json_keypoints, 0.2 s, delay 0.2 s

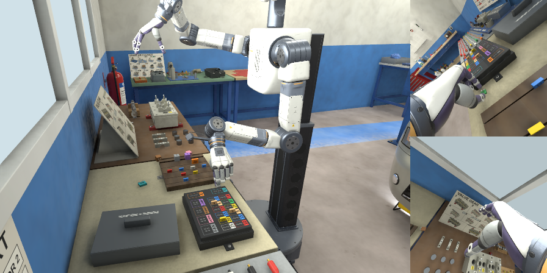R 596 -63 1261, 0 0 -100, 100 0 0, 96, tips 15 -12 123, 21 106 124, 4 106 125, -13 107 122, -28 104 102. L 388 371 825, 0 22 -98, -4 -97 -22, 5, tips 15 -32 124, 16 -61 126, 6 -44 75, -10 -40 66, -22 -39 60. Base. Camera 579 1133 1352, -17 -90 -39, -98 19 0
{"right": {"points": [596.0, -63.1, 1380.8, 537.9, -63.1, 1260.8, 653.9, -63.1, 1260.8], "thumb": [15.0, -12.0, 123.1], "index": [21.1, 105.6, 124.2], "middle": [4.0, 106.3, 125.3], "ring": [-12.5, 106.7, 121.6], "little": [-28.1, 104.4, 102.2]}, "left": {"points": [387.6, 345.0, 942.2, 387.5, 359.0, 822.4, 388.5, 383.7, 828.0], "thumb": [15.0, -32.1, 124.2], "index": [15.7, -61.3, 125.7], "middle": [6.2, -43.5, 74.6], "ring": [-9.9, -40.2, 66.3], "little": [-21.6, -39.1, 59.8]}, "base": [0.0, 0.0, 0.000]}

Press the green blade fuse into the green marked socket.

{"right": {"points": [595.3, -63.1, 1381.1, 537.4, -63.1, 1261.1, 653.4, -63.0, 1261.1], "thumb": [14.9, -12.0, 123.1]}, "left": {"points": [387.7, 344.9, 933.7, 387.8, 359.6, 814.1, 388.7, 382.8, 819.3], "thumb": [15.0, -34.4, 124.6], "index": [15.6, -58.5, 125.7], "ring": [-9.9, -40.2, 66.7], "little": [-21.6, -39.2, 60.0]}, "base": [0.0, 0.2, 0.000]}
